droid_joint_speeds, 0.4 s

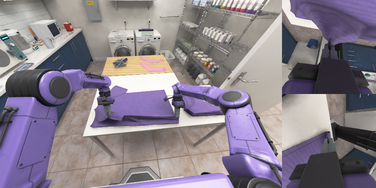R joints 95 35 48 65 90 110 -108, 479 -318 884, -57 0 -82, -82 -1 57, 4. L joints 124 -4 6 76 28 -91 35, 487 181 976, -49 0 -87, 1 -100 0, 6. Torso joints 811. Base. Camera 130 -7 1526, 68 -6 -73, -9 -100 0

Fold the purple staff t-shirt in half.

[-0.02, 0.01, 0.00, 0.02, 0.00, -0.02, 0.01, 0.99, -0.06, 0.02, 0.02, 0.00, 0.08, -0.20, 0.09, 0.93, 0.000, 0.000, 0.000, 0.000]
